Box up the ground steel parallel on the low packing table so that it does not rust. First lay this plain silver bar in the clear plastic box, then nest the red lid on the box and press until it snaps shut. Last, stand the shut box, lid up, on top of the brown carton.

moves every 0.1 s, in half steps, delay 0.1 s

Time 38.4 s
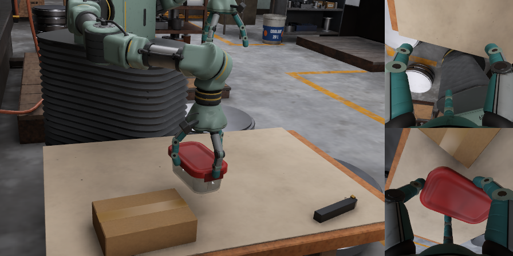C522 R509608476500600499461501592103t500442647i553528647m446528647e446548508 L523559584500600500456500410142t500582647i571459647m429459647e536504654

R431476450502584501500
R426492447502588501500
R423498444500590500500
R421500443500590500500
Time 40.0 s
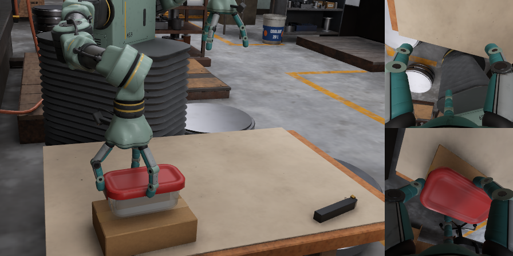C522 R471609446500600500592500539103t500442647i553528647m446528647e431549504 L523559584500600500456500410142t500582647i571459647m429459647e536504654

Ri472490498
hold
R499492504499500498500
R498492506
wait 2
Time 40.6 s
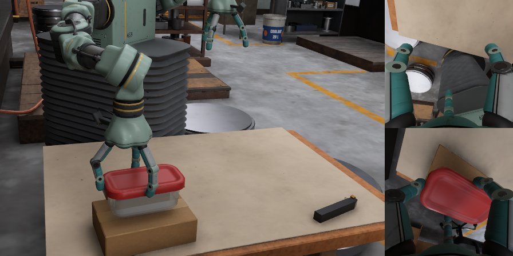C522 R471608446500600500592500539103t500443647i553529647m446528647e430549503 L523559584500600500456500410142t500582647i571459647m429459647e536504654

hold
R499494504
hold
R499496504m528489498
R498502506502500501500
R498510506504500501500
R498518506
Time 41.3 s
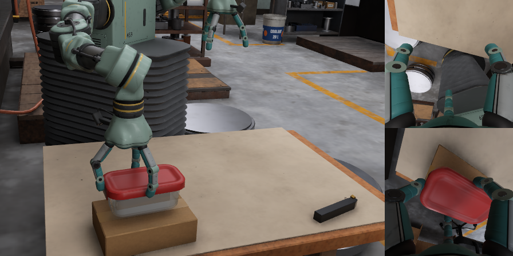C522 R471609446500600501592500539103t500443647i553529647m446528647e430549504 L523559584500600500456500410142t500582647i571459647m429459647e536504654

R498520506
R498514506
hold
hold
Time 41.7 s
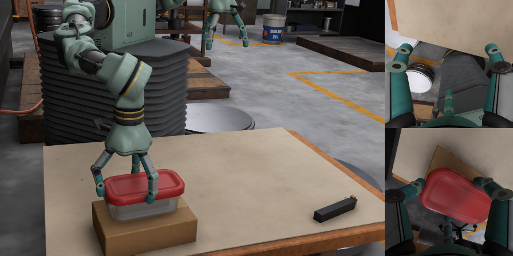C522 R471612447500600502592500539103t500443647i553529647m446528647e431551504 L523559584500600500456500410142t500582647i571459647m429459647e536504654

hold
R499498504502500501500t500510500i479492499m521492499
Rt500503500i493497500m507497500
R499494504t500499500i501500500m499500500
R499490504t500498500i502501500m498501500
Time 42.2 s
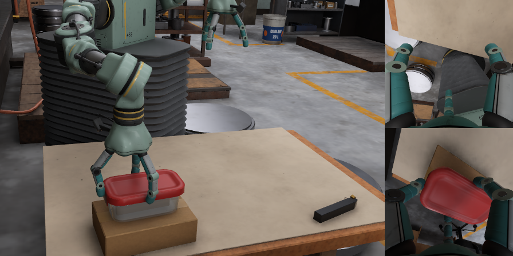C522 R471612446500600502592500539105t500442647i554529646m445529646e433550504 L523559584500600500456500410142t500582647i571459647m429459647e536504654

R499472504t500497500i502502500m498501500
R499450504t500496500i503502500m497502500
R498420508t500488500i510507500m491507500
R494400513t500485500i510508500m491507500
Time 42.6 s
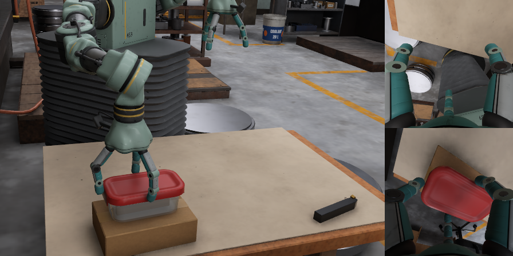C522 R471608446499600502592500539113t500438647i558531647m442530646e432547504 L523559584500600500456500410142t500582647i571459647m429459647e536504654

R489388524t500489500i507506500m494506500
R486388533i502502500
R484402539t500498500
R486422540t500499499
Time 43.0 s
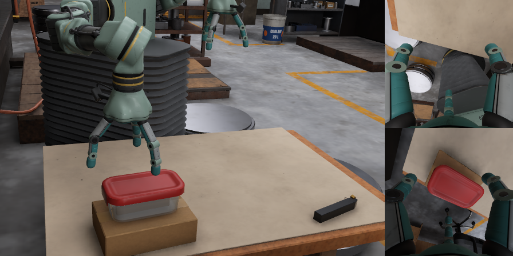C522 R470592449500600502592500539136t500424647i566538647m434537646e425539503 L523559584500600500456500410142t500582647i571459647m429459647e536504654

R490450528
hold
hold
hold
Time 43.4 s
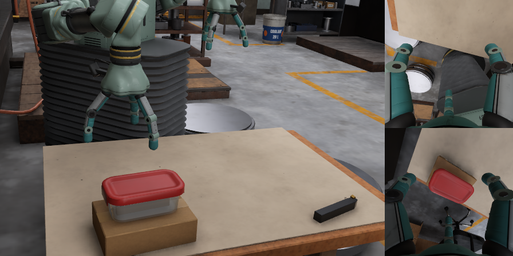C522 R469584453500600502592500539136t500424646i566538647m434538646e421537502 L523559584500600500456500410142t500582647i571459647m429459647e536504654

hold
hold
hold
hold
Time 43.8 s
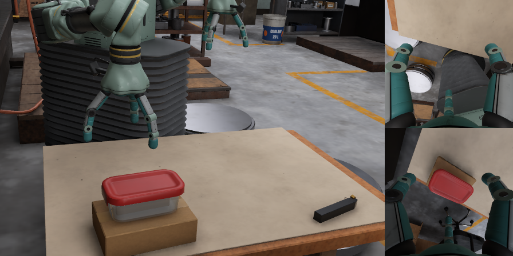C522 R469584453499600502592500539136t500424646i566538647m434538646e421537502 L523559584500600500456500410142t500582647i571459647m429459647e536504654

hold
R499496502
hold
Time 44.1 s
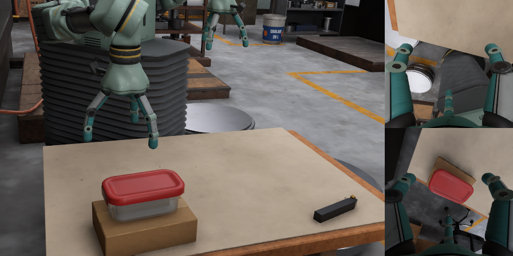C522 R469584453499600502592500539136t500424646i566538647m434538646e421537502 L523559584500600500456500410142t500582647i571459647m429459647e536504654

hold
hold
hold
hold
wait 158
done
